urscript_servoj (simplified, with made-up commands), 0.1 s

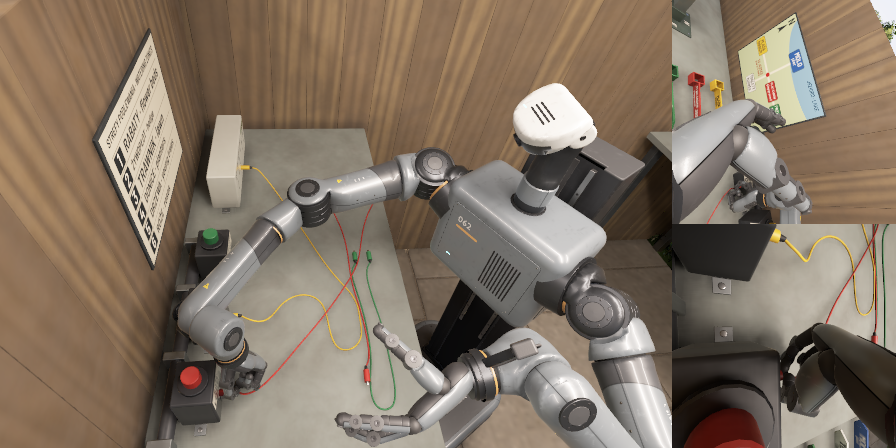R joints 75 40 -70 50 -83 87 2, 672 -121 46, 47 34 -81, -81 -20 -55, 0, tips 14 41 106, 25 55 110, 6 45 63, -14 42 56. L joints 37 63 -1 128 -125 60 -38, 547 96 414, 52 -85 8, -80 -46 39, 96, tips 17 13 122, 29 -106 123, 6 -107 125, -18 -107 121. Torso joints 586. Base. Camera 727 226 931, -43 -52 -73, -81 58 6
right: servoj([1.3111, 0.6906, -1.2254, 0.8654, -1.4496, 1.5155, 0.0342])
right: rq_move(255)
right: set_thumb([0.014, 0.041, 0.106])
right: set_index([0.025, 0.055, 0.110])
right: set_middle([0.006, 0.045, 0.063])
right: set_ring([-0.014, 0.042, 0.056])
left: servoj([0.6391, 1.0963, -0.0115, 2.2253, -2.1872, 1.0455, -0.6577])
left: rq_move(0)
left: set_thumb([0.017, 0.013, 0.122])
left: set_index([0.029, -0.106, 0.123])
left: set_middle([0.006, -0.107, 0.125])
left: set_ring([-0.018, -0.107, 0.121])
set_torso([0.586])
set_base([0.000, 0.000, 0.0000])

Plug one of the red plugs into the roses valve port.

right: servoj([1.3091, 0.6951, -1.2256, 0.8796, -1.4506, 1.5140, 0.0407])
right: rq_move(254)
right: set_thumb([0.018, 0.049, 0.102])
right: set_index([0.024, 0.043, 0.102])
right: set_ring([-0.013, 0.043, 0.056])
left: servoj([0.6382, 1.0965, -0.0106, 2.2258, -2.1869, 1.0455, -0.6576])
